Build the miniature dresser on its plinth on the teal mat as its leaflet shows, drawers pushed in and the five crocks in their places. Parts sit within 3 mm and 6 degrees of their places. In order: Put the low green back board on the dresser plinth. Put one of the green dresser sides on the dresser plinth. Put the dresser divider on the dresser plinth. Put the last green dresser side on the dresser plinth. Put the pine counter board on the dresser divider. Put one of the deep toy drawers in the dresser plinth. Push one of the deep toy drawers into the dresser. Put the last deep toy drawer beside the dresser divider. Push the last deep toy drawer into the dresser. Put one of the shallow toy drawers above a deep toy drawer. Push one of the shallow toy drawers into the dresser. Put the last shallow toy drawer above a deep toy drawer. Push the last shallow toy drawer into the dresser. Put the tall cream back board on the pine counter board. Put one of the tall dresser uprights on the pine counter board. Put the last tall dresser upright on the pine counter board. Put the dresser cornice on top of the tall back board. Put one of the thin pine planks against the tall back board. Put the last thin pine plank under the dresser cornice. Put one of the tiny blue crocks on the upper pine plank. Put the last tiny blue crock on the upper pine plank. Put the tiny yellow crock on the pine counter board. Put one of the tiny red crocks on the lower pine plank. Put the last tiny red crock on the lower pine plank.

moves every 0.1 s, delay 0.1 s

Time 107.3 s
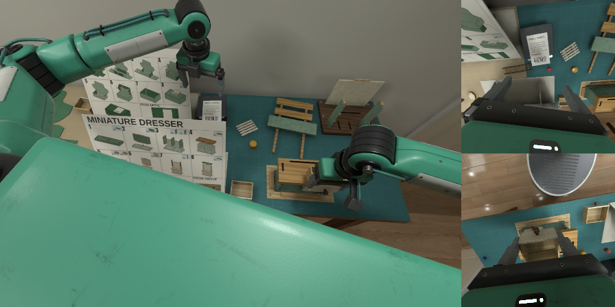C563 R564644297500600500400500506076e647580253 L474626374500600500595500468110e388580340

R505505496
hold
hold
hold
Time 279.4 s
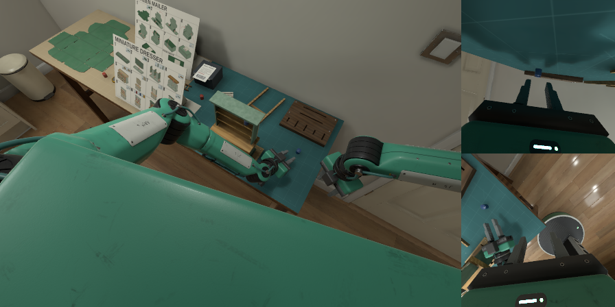C563 R572664306500600500537500407050e645569263 L561704354573542554440499580031e454617333

L497508500
L498501500
hold
hold
hold
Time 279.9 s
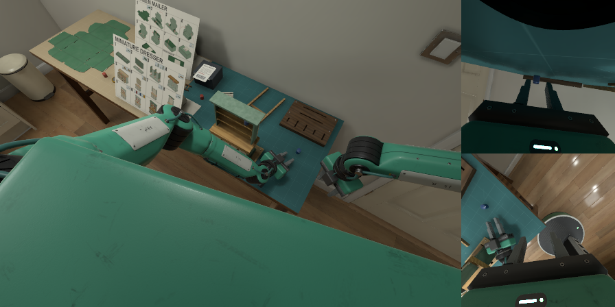C563 R572664306500600500537500407050e645569263 L561707354573542554440500580031e454618331

L498499500
hold
L498498500
hold
hold
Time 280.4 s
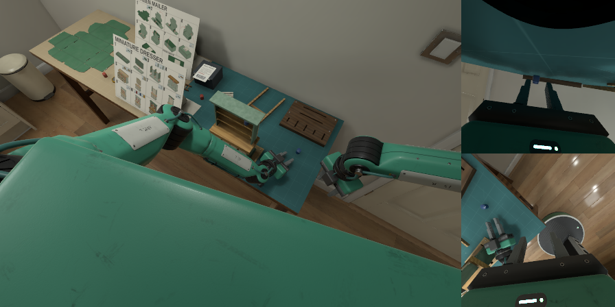C563 R572664306500600500537500407050e645569263 L560707355573542554440499580031e454618332

hold
L509500505500500500509
L519502511
L523503514499500500500
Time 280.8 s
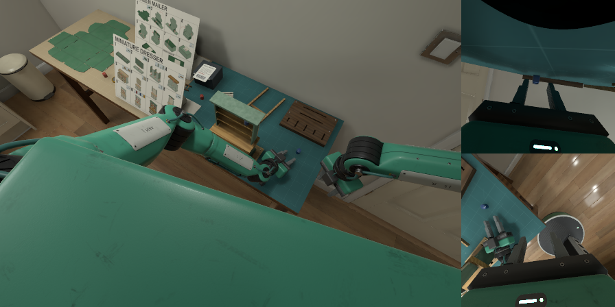C563 R572664306500600500537500407050e645570263 L565707357573542554440499580040e458618330

L522503514
L519503513
L514503510
L506502506
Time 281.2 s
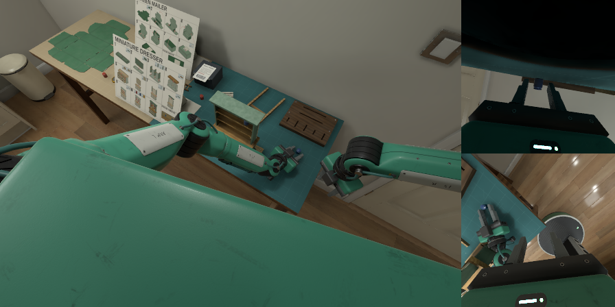C563 R572664306500600500537500407050e644569263 L573709363573543554440500580040e467620325

hold
hold
L499498499
L499498499500501500460
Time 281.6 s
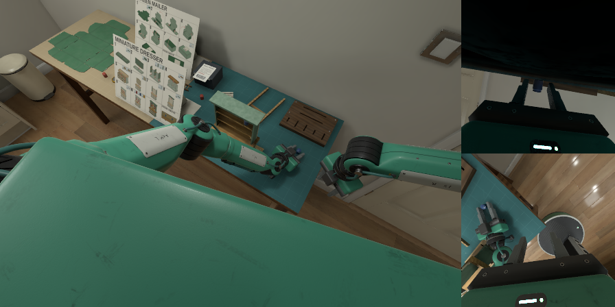C563 R572664306500600500537500407050e645569263 L574710364572543554440500580040e468620325

hold
L499499499
hold
L499497499
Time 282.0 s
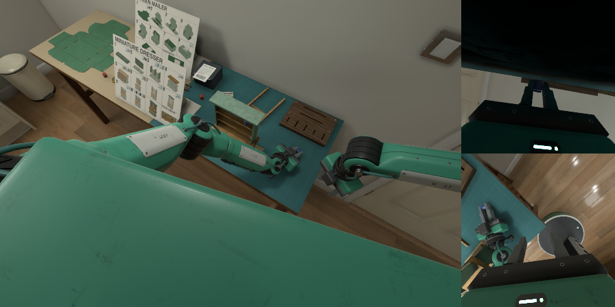C563 R572664306500600500537500407050e644569263 L574710363573543553441500581018e468620325

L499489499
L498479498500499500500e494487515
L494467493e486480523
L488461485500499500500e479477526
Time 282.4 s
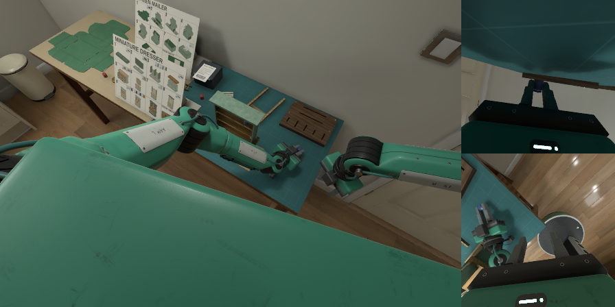C563 R572664306500600500537500407050e644570263 L573701362572543554440500580018e464614332

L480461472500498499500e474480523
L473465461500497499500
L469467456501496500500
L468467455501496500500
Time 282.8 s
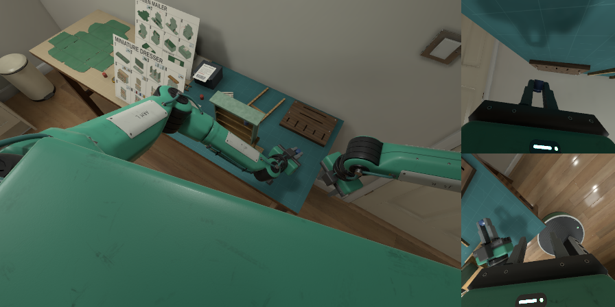C563 R572664306500600500537500407050e645570263 L562686347570543557437500577019e452608340

L468467454500496499500e479497505
L466467456500495499500e481499503
L461468462501494500500e478500501
L454469471501493500500e472499501
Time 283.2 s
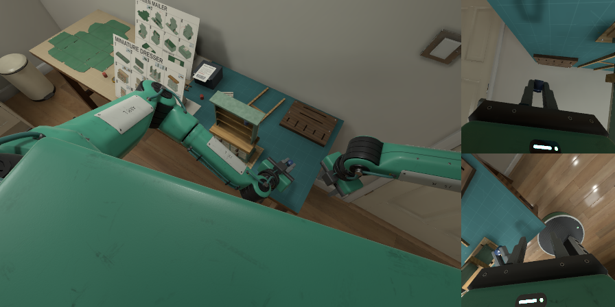C563 R572664306500600500537500407050e645570263 L544670327565543563431500572018e441607342

L447471486500493499500e463495503
L442475501500493499500e454489505
L441480516501493500500e449481505
L442484527501494500500e445473504
